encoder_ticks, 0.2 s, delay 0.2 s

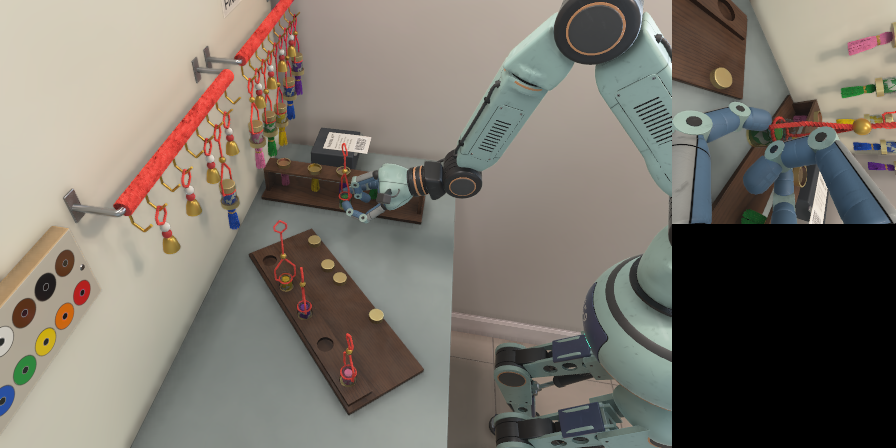R joints 13 29 125 -17 -52 60, 579 -88 900, 92 1 -39, 25 -79 56, 27, tips 0 -21 136, -18 -11 95, -20 12 148. Torso joints 210. Base. Camera 418 679 1564, 16 -70 -69, -97 -23 0
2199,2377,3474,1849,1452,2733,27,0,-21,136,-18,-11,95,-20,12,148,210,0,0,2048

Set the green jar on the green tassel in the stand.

2159,2335,3552,2136,1426,2648,12,0,-18,135,-18,-11,95,-14,4,146,210,0,0,2048
